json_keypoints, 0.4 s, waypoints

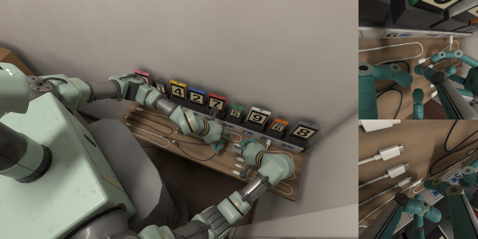R 550 -115 834, 11 63 -77, 13 76 64, 31, tips 0 28 102, 18 10 147, -18 11 147. L 526 -53 855, 58 -36 -73, 62 -38 68, 10, tips 0 0 147, 16 -9 109, -17 -10 108. Base. Camera 180 -252 1705, 25 41 -88, 80 -59 -5
{"right": {"points": [537.5, -190.7, 926.2, 547.2, -134.3, 817.8, 553.7, -95.8, 850.3], "thumb": [0.0, 28.4, 102.3], "index": [18.1, 10.1, 146.5], "middle": [-18.3, 10.5, 146.5]}, "left": {"points": [456.5, -9.7, 942.6, 535.5, -58.3, 865.0, 517.1, -47.0, 844.9], "thumb": [0.0, -0.2, 147.0], "index": [16.4, -9.4, 108.5], "middle": [-16.6, -9.6, 108.1]}, "base": [0.0, 0.0, 0.000]}

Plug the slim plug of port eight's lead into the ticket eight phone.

{"right": {"points": [537.6, -190.7, 926.2, 547.3, -134.1, 817.8, 553.7, -95.8, 850.2], "thumb": [0.0, 28.3, 102.3], "index": [18.2, 10.3, 146.5], "middle": [-18.4, 10.7, 146.5]}, "left": {"points": [462.3, -15.3, 937.2, 536.1, -71.4, 859.6, 518.9, -58.3, 839.4], "index": [16.5, -9.8, 108.9], "middle": [-16.9, -10.0, 108.4]}, "base": [0.0, 0.1, 0.000]}
